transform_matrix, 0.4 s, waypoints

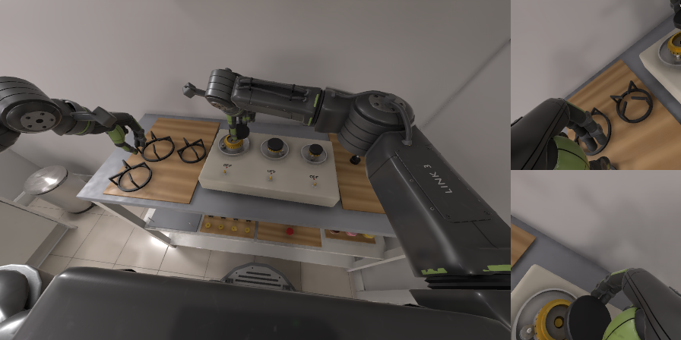R 546 113 159, 0 1 -100, 98 -19 0, 65, tips 15 7 124, 24 87 125, 7 87 125, -10 43 56, -22 42 51. L 401 382 195, 0 0 -100, -100 -1 0, 13, tips 15 -33 124, 24 -61 125, 6 -61 125, -10 -40 66, -21 -39 59. Base. Camera 96 12 545, 59 6 -80, 10 -99 0
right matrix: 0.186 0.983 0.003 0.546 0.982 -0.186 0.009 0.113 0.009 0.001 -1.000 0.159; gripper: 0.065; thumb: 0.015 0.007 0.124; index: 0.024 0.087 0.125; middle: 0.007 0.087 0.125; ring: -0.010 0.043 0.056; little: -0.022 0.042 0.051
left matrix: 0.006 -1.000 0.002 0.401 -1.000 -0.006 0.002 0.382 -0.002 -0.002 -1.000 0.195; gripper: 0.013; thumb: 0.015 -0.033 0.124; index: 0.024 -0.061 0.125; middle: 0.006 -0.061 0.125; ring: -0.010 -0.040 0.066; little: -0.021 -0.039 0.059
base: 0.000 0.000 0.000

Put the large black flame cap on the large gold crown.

right matrix: 0.175 0.985 0.000 0.541 0.985 -0.175 0.012 0.137 0.012 -0.002 -1.000 0.150; gripper: 0.051; thumb: 0.016 0.022 0.123; index: 0.023 0.080 0.125; middle: 0.007 0.080 0.125; little: -0.021 0.041 0.051
left matrix: 0.006 -1.000 0.002 0.401 -1.000 -0.006 0.003 0.381 -0.003 -0.002 -1.000 0.195; thumb: 0.015 -0.034 0.124; ring: -0.010 -0.040 0.065; little: -0.021 -0.039 0.060
